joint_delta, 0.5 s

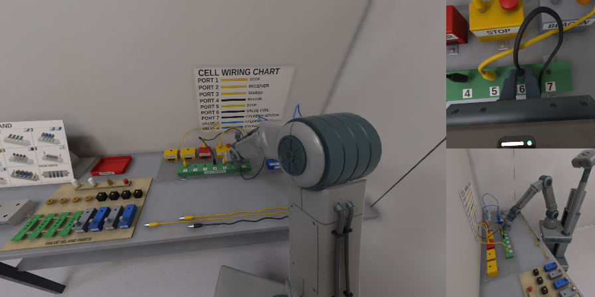R joints -29 20 0 113 -26 13 33, 577 260 59, 56 20 -81, 34 -94 0, 13. Torso joints 373. Base. Head 14 37. Camera 8 172 579, 77 20 -61, 25 -97 0

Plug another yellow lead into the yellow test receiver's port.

R502498502499501502498515 B500500500 E500500
